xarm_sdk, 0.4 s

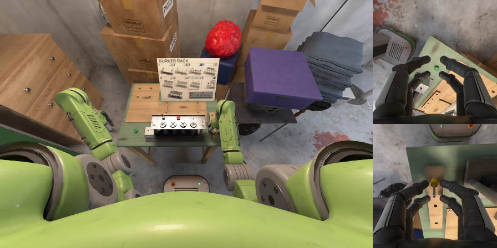R 444 -190 39, 0 0 -100, 0 100 0, 21, tips 18 -19 147, 18 18 146, -18 18 146, -18 -18 146. L 400 429 162, 0 0 -100, 86 50 0, 18, tips 19 17 146, 18 -17 146, -18 -17 147, -18 17 146. Base. Head 0 62. Camera 97 1 788, 47 0 -88, 0 -100 0
right.set_servo_cartesian([444.0, -190.4, 38.5, 179.8, -0.3, 179.8])
right.set_gripper_position(143)
right.move_thumb(18.2, -19.4, 146.5)
right.move_index(18.4, 17.9, 146.1)
right.move_middle(-18.4, 18.0, 145.8)
right.move_ring(-18.4, -17.7, 146.0)
left.set_servo_cartesian([399.9, 429.3, 162.2, 179.9, 0.3, 120.2])
left.set_gripper_position(120)
left.move_thumb(18.7, 17.1, 146.2)
left.move_index(18.4, -16.6, 146.3)
left.move_middle(-18.4, -16.7, 146.8)
left.move_ring(-18.4, 16.9, 146.3)
base.move(0.0, 0.0, 0.0)
head.move(-0.1, 62.0)

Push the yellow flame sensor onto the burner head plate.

right.set_servo_cartesian([443.7, -190.8, 35.2, 179.8, -0.1, 179.8])
right.set_gripper_position(174)
right.move_thumb(18.2, -21.4, 147.2)
right.move_index(18.4, 20.9, 147.0)
right.move_middle(-18.4, 20.7, 146.7)
right.move_ring(-18.4, -20.7, 146.9)
left.set_servo_cartesian([399.8, 429.3, 162.2, 180.0, 0.4, 120.1])
left.set_gripper_position(122)
left.move_thumb(18.7, 16.3, 146.2)
left.move_index(18.4, -16.8, 146.3)
left.move_middle(-18.4, -16.7, 146.9)
left.move_ring(-18.4, 17.0, 146.2)
base.move(-0.2, -0.1, 0.0)
